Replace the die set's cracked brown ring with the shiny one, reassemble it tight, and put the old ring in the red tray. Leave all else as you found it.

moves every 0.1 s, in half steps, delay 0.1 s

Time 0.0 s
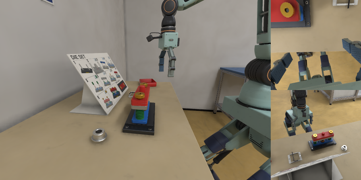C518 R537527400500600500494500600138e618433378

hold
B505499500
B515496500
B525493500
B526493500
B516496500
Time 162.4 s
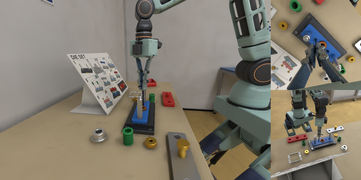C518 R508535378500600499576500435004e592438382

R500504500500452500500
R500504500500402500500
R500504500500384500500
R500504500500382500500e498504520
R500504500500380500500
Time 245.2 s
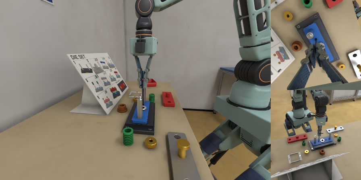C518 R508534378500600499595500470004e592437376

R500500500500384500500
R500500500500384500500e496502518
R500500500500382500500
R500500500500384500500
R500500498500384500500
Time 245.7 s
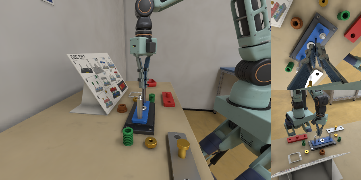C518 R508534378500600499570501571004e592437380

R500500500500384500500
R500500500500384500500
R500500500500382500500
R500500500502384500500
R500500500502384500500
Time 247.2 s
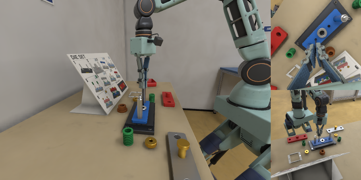C518 R508534378500600500442500418004e591439391

R500502500500432500500
R500504500500476500500
R500508500
R500512500
hold
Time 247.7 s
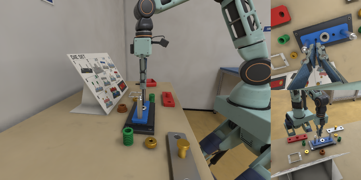C518 R508535378500600500480500402004e591439393

hold
R500504500500548500500
R500504500498596500500
R500504498500616500500
R500504498500618500500
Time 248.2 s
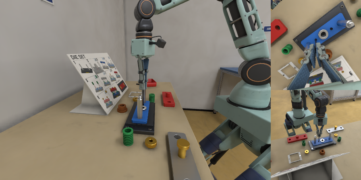C518 R508535378500600500439500421004e591439392

R500504498500618500500
R500504500498618500500
R500504500498620498500
R500504500498618498500
R500504498500618500500
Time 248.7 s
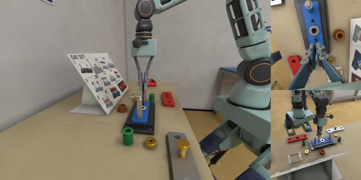C518 R508535378500600500402500518004e591438387

R500504498500620500500
R500504500500620500500
R500504500498618500500
R500504500498618500500
R500504500500618498500
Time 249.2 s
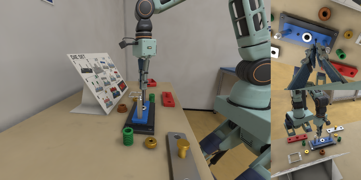C518 R508535378500600500472500596004e591438382

R500504498500618498500
R500504500500618500500e501500496
R502504500500618500500
R500504500498618500500
R500504500498620500500
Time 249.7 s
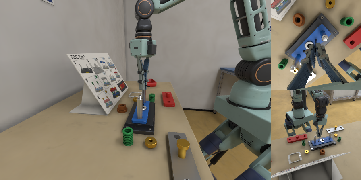C518 R508535378500600500573500568004e591438380

R500504500500620500500
R500504498500620500500
R500504500500618500500
R500504500500618500500
R500504500500610500500
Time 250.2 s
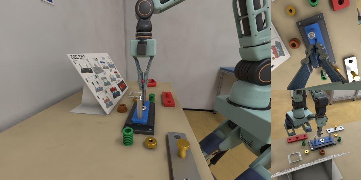C518 R508535378500600499597500476004e592437377

R500504500500570500500
R500504500500526500500
R500496500
R500490500500494500500
R500488500500452500500
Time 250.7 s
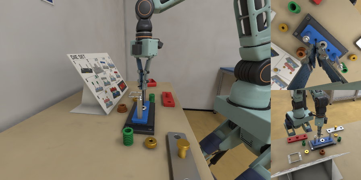C518 R508535378499600500572500431004e592437375

R500494500500408500500
R500500500500388498500
R500500500500384500500
R500500500500384500500
R500500500500382500500
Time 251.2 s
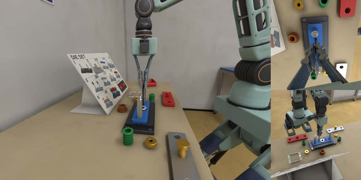C518 R508534378500600499599500514004e592437377

R500500500500384500500
R500500500500386500500
R500500500500384500500
R500500500500384500500
R500500500500382500500e498502518
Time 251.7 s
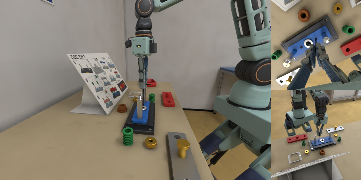C518 R508534378500600499543500590004e592437380

R500500500500384500500
R500500500500384500500
R500500498500384500500
R500500500500384500500
R500502500500384500500
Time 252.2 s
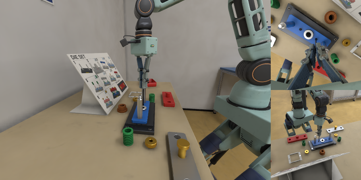C518 R509534378501600500430500572004e592438384

R500500500500384500500
R500500500502384500500
R500500500500384502500
R500500500500384500500
R500500500500382500500
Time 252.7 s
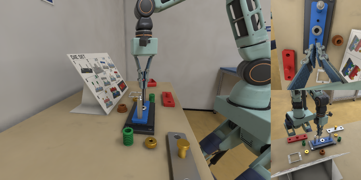C518 R509534378500600500402500482004e592438387

R500500500500384500500
R500500500500386500500e501504525
R500500500500394500500
R500502502500432500500
R500504500500476500500
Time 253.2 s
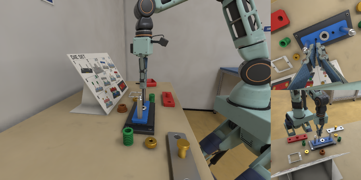C518 R508534378500600500476500403004e591439392

R500508500
R500510498
R500508500500500500500
hold
R500504500
hold
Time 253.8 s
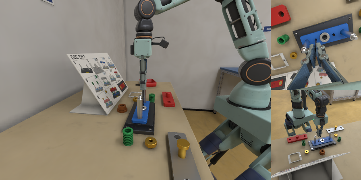C518 R508536378500600501480501402004e591439393

R500504500498508500500
R500504500498548500500
R500504500500592500500
R500504498500614500500
R500504498500620500500
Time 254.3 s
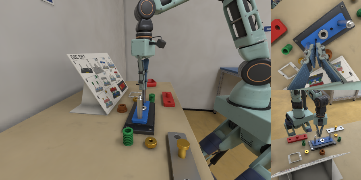C518 R508536378499600500439500420004e591439391

R500504500498620500500
R500504500498618498500
R500504500500618498500
R500504498500618498500
R500504498500618500500
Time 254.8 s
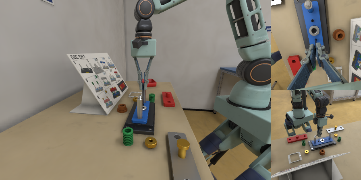C518 R508536378500600501402500519004e591438386

R500504500500618500500
R500504500498618500500
R500504500498618500500
R500504498500618500500
R500504498500618500500
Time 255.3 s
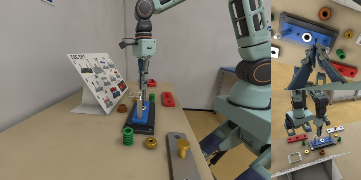C518 R508536378500600500472500596004e591438382

R500504500498618500500
R500504500498620500500
R500504500500620500500
R500504500500618500500
R500504500498618500500
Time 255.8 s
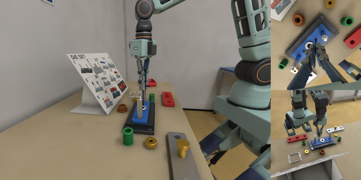C518 R508536378500600500565500576004e591438379

R500504500500618500500e499500496
R500504498500618500500
R500504500500618500500
R500504500498618500500
R500504500500612500500
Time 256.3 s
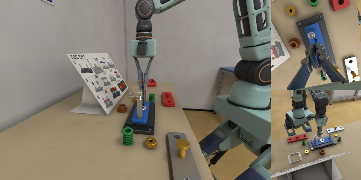C518 R508536378500600500594500466004e592437377

R500504500500570500500
R500504500500526500500
R500496500
R500490500500494498500
R500488500500452498500
